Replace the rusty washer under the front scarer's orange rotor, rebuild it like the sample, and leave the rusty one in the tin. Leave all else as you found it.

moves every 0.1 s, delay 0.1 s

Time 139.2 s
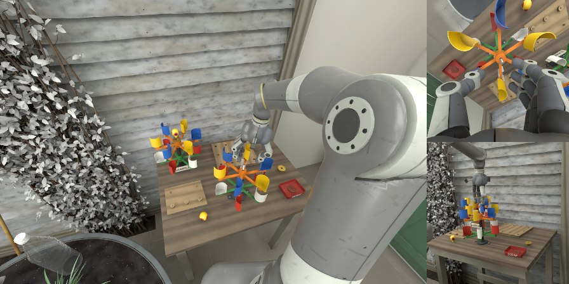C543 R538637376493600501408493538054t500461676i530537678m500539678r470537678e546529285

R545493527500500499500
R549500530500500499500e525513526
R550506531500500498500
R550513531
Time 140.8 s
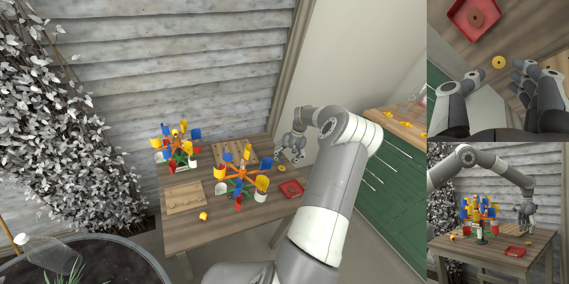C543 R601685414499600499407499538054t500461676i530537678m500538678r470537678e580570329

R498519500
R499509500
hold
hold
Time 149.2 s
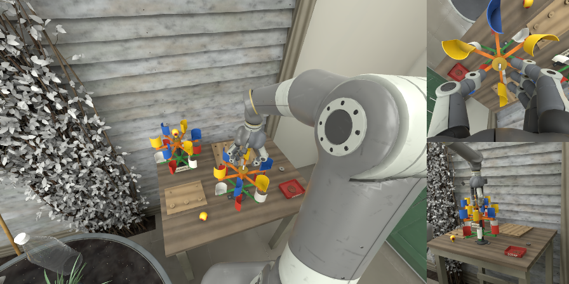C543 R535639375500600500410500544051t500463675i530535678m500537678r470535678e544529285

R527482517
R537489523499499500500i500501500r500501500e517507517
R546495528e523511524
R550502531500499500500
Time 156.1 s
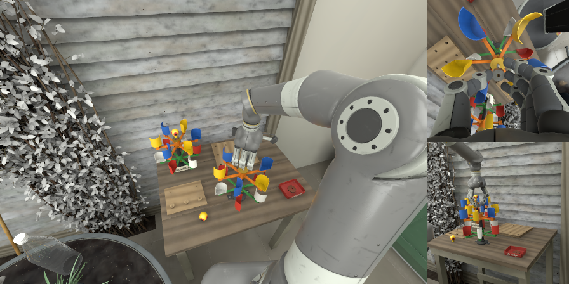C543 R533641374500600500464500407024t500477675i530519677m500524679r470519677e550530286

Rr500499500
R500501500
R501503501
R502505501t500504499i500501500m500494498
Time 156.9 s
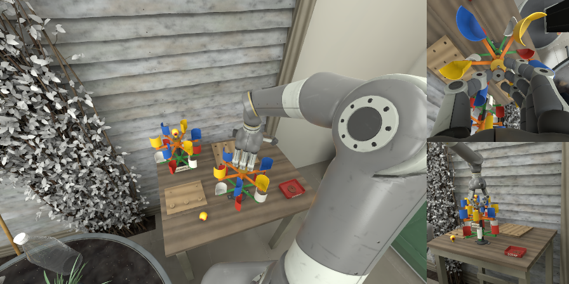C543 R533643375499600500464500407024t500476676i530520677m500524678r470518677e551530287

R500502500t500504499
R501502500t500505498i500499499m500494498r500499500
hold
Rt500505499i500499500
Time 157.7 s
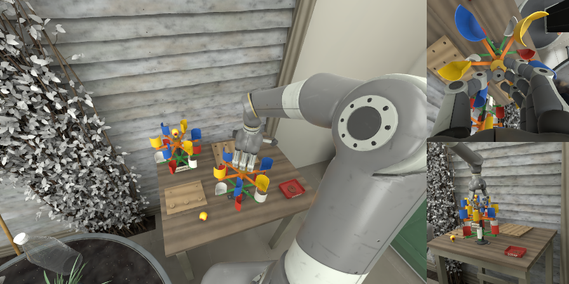C543 R533644375500600500464500407023t500477676i530519677m500524678r470518677e551531288

R500511500t500502499i500501500
R500513500i500502501m500495499
R500511499t500501500r500501501
R500506500t500502499m500494498
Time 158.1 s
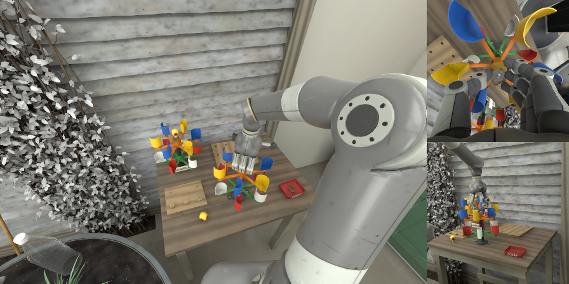C543 R533649374499600500464500407024t500476676i530520677m500524678r470519677e552532290

Rt500503499
Rm500495499
hold
R500501500500504500500
R500501500500522500500
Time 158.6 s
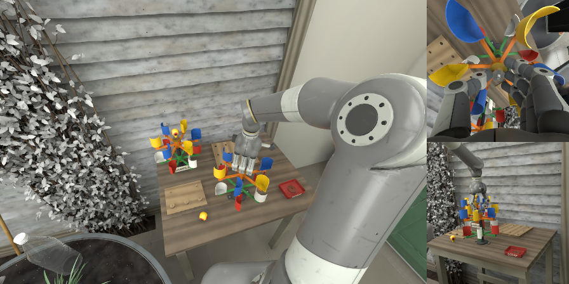C543 R533650375499600500464500407024t500476676i530521678m500524678r470519678e553532291

R499501499500541500500
R499501499500549500500
R500501500500551500500
R500501500500551500500
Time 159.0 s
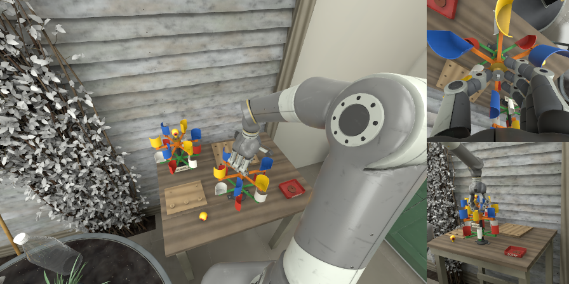C543 R533650374500600500422500437024t500476676i530521678m500523678r470519678e550531290

R500500500500551500500
R500500500499551500500
R500501500500551500500
R500501500500550500500
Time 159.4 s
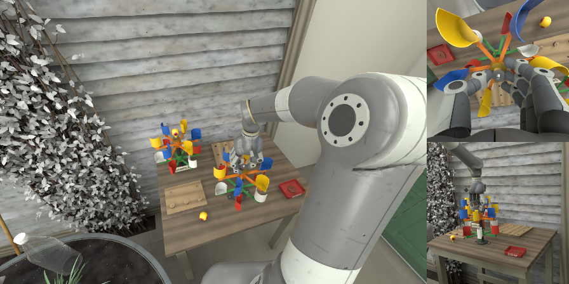C543 R533650374500600500401500511024t500476676i530521678m500524679r470519678e547531290

R500500499500549500500
R500500500500549500500e499499500
R500500500500549500500
R500501500500548500500t500502500
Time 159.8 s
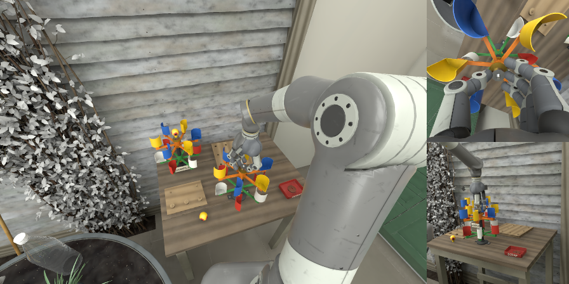C543 R533650374500600500436500577024t500476676i530521678m500524679r470519678e545530290

R499501500500548500500
R499500500500548500500
R500500500500548500500
R500501500500548500500m500496499r500501500
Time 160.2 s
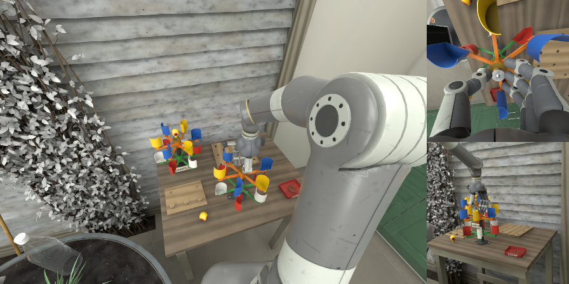C543 R533650374500600500505500600024t500476676i530521678m500524679r470519678e543530290

R500501500500548500500t500502499i500501500
R500500500500548500500
R500500500500548500500t500501500
R500500500500548500500t500502500
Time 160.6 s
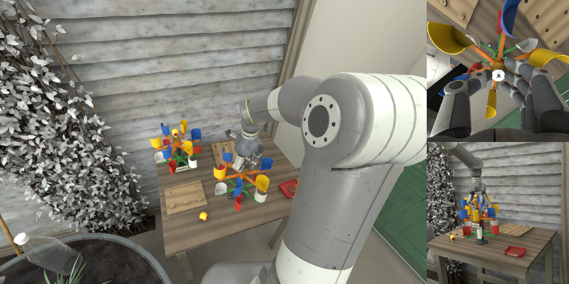C543 R533650374500600500571500570024t500476676i530521678m500524679r470520678e541530290

R500500500500548500500t500503499i500499500m500495499r500499500
R500501500500548500500
R500501500500548500500m500496499
R500500500500549500500
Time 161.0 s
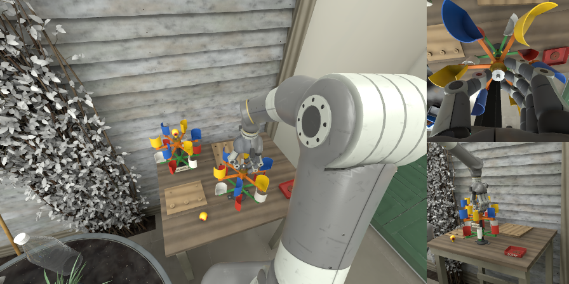C543 R533650374500600500600500503024t500476676i530521678m500523679r470520678e539530290

R500500500500549500500i500501500r500501500
R500500500500548500500t500502500
R500500500500548500500
R500501500500548500500
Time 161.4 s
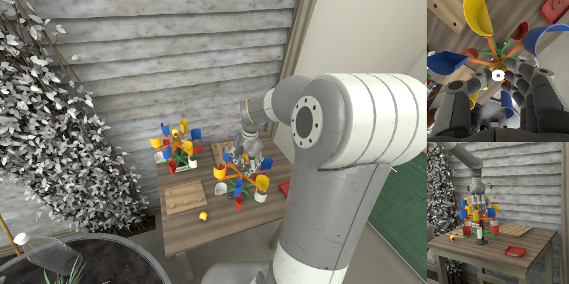C543 R533650374499600500575500434024t500476676i530521678m500523679r470520678e537530290

R500501500500548500500t500503499
R500500500500542500500
R500500500500523500500t500502499
hold
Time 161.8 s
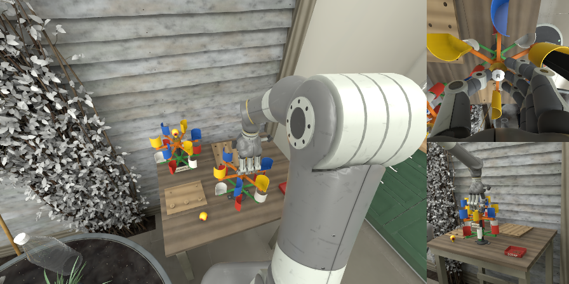C543 R533650374500600501514501401024t500476676i530522678m500523679r470520678e536530289

hold
Rt500503499
R500501500499496500500t500501500m500498500
R499501500500479500500t500499500m500501500e505501502
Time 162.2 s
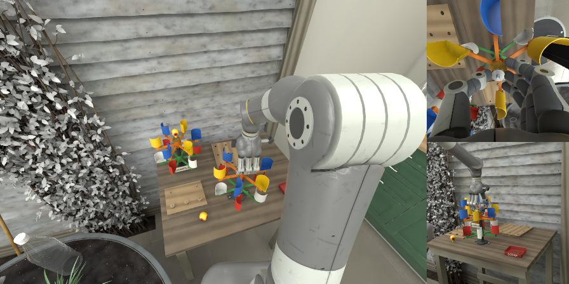C543 R533650374500600500509500400024t500476676i530522678m500523679r470520678e536530289

R499501500500461500500t500498500i500502500m500502500r500502500
R501500500500453500500t500497500i500504500m500503500r500504500
R500500500500452500500t500496500i500505500m500504500r500505500
R499500500500452500500
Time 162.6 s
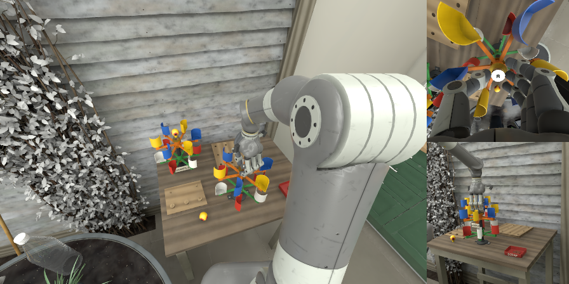C543 R533650374500600500563500422030t500473676i530524678m500526679r470523678e537530290

R500500499500452500500m500501500r500504500
R500500500500452500500m500500499r500502500
R501500500500452500500m500499499
R500500500500452500500
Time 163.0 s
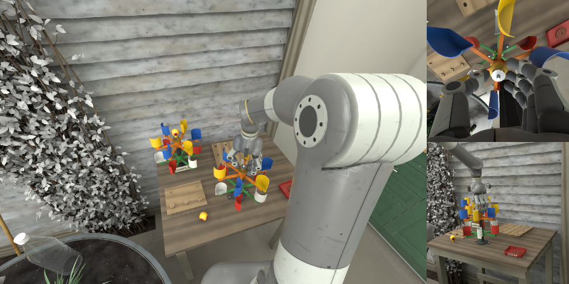C543 R533651374500600500599500486034t500471676i530527678m500528678r470527678e539530290

R500500499500452501500
R500500500500452501500
R500500500500452500500
R500500500500452500500
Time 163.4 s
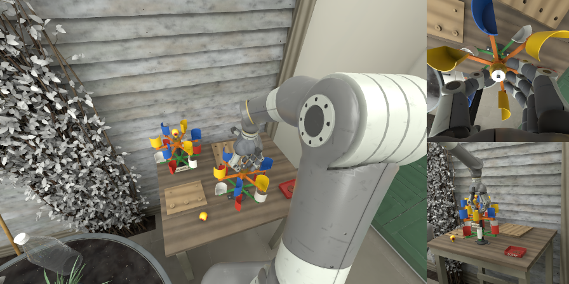C543 R533651374500600500582500557033t500470676i530527678m500527678r470527678e540530290

R500500500500452500500
R501499500500452500500
R500500500500452500500e507500499
R500500500500452500500
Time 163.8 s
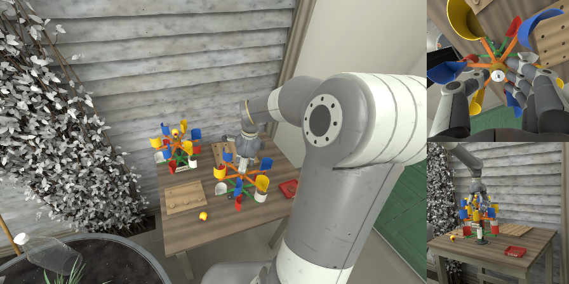C543 R533650374500600500521500598033t500470676i530527678m500527678r470527678e542530290

R501500500500452500500
R500500500500452500500
R500500499500451500500
R501500500500451500500
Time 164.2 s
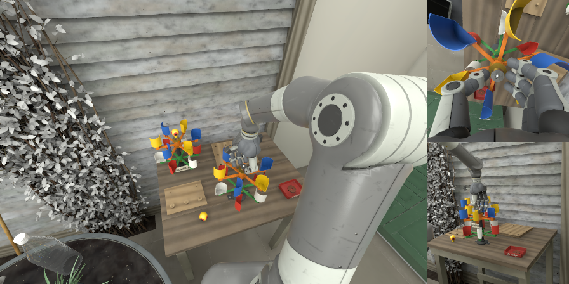C543 R533650374500600500449500586033t500470676i530527678m500527678r470527678e544531290

R501500500500450500500
R500500500500450500500
R500500500500450500500
R500500500500450500500
